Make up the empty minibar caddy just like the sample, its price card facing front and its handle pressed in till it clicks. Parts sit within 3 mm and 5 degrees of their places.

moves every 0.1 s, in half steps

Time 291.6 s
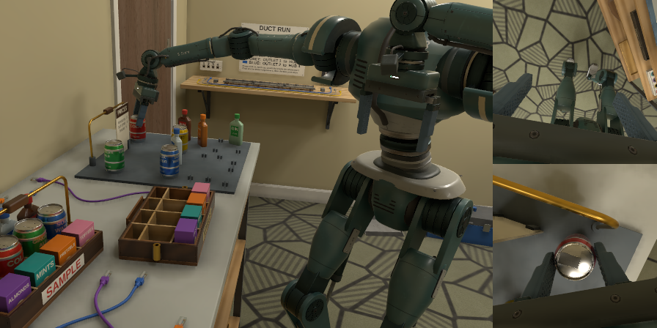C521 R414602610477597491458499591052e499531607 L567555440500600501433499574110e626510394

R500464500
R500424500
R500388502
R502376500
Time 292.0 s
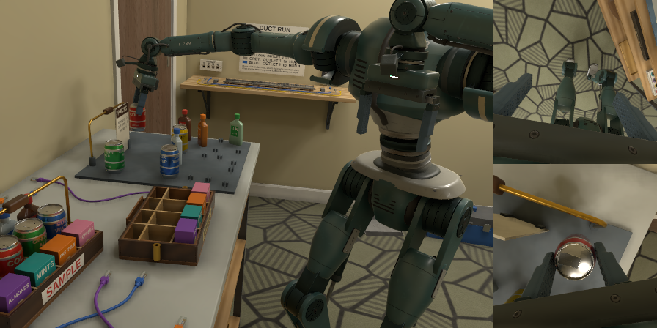C521 R414592610477597491458499591052e501528609 L567555440500600501433499574110e626510394

R503372494500498500500
R506378481500494500500
R516396450500486500500
R526420418500476500500
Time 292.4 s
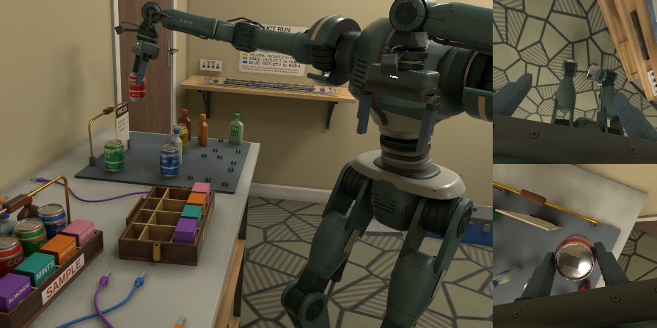C521 R415564605478597490454499589052e501526610 L567555440500600501433499574110e626510394

R535454395500470500500
R539480384500466500500
R542498377498464500500
R542500375498462500500
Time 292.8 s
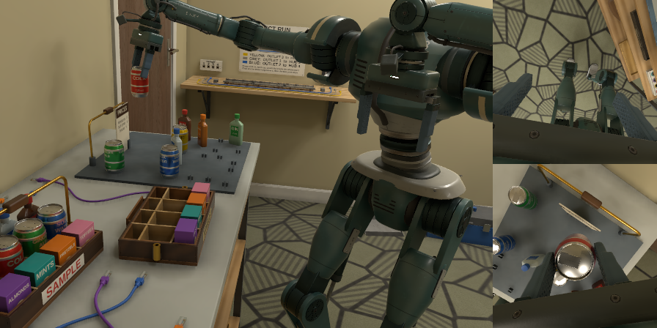C521 R423558582480597485435498576052e503525612 L567555440500600501433499574110e626510394

R542502373498462498500
R542502373498462498500
R542502375500464498500
R542500375500464500500
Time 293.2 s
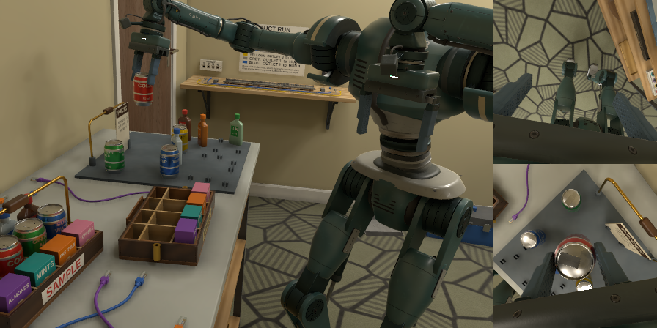C521 R431558556485597480417499555052e499527607 L567555440500600501433499574110e626510394

R542498377498464500500e464510458
R540498378498464500500e463508452
R542498377498462500500e460508445
R541500380500464500500
